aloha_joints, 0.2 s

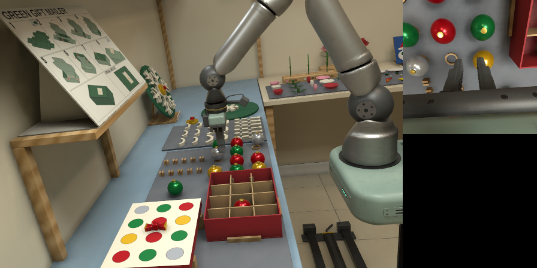R joints 30 20 26 118 -12 45 4, 470 -52 114, 0 1 -100, 1 100 1, 21. Torso joints 470. Base. Camera 384 972 551, 13 -93 -35, -99 -8 -14
[0.516, 0.349, 0.458, 2.053, -0.209, 0.783, 0.077, 0.19, 0.470, 0.000, 0.000, 0.000]

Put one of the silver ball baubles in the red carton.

[0.589, 0.388, 0.424, 1.989, -0.216, 0.806, -0.032, 0.19, 0.470, 0.000, 0.000, 0.000]
